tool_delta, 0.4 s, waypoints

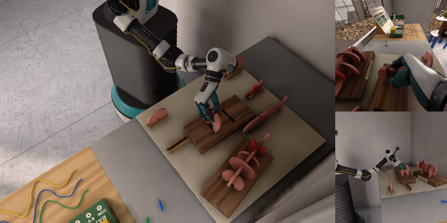R 144 885 508, 33 75 -58, -87 0 -50, 6, tips 15 36 124, 24 56 126, 7 57 125, -9 41 59, -20 36 58. Base. Camera 1008, -3 85 52, 100 3 0

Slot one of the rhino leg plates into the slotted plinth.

R489500512500499499494t500506499i498496499m500498499r500500500l501500500 B500500500
